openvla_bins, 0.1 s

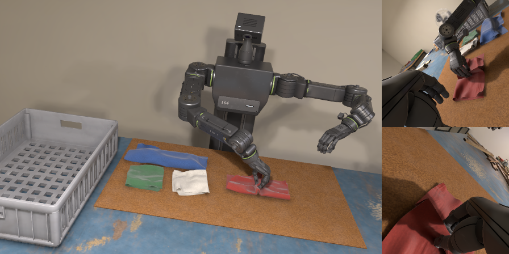R 261 218 1495, -11 90 41, 99 14 -4, 0, tips 13 34 105, 18 47 105, 5 45 106, -11 41 103, -23 42 92. L 522 88 1506, -33 90 28, 82 12 56, 46, tips 12 -10 105, 17 -69 105, 3 -68 105, -11 -69 102, -23 -71 92. Base. Camera 807, 10 -90 -41

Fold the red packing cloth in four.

129 122 125 128 128 128 0 128 128 128 128 128 128 128 128 128 128 128 128 128 128 128 128 128 128 128 128 128 146 128 128 128 128 128 128 128 128 128 128 128 128 128 128 128 128 128 128
